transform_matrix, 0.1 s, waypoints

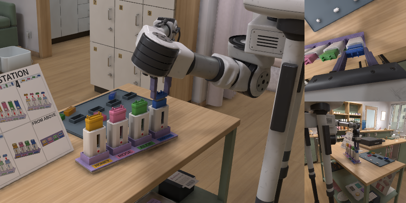R 530 -44 167, 3 -1 -100, -38 -93 -1, 51. Base. Camera 18 1185 702, 37 -84 -39, -91 -42 5
matrix: 0.925 -0.378 0.034 0.530 -0.378 -0.926 -0.007 -0.044 0.034 -0.006 -0.999 0.167; gripper: 0.051
base: 0.000 0.000 0.000

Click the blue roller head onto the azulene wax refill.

matrix: 0.926 -0.378 0.027 0.530 -0.378 -0.926 -0.005 -0.043 0.027 -0.006 -1.000 0.164; gripper: 0.041
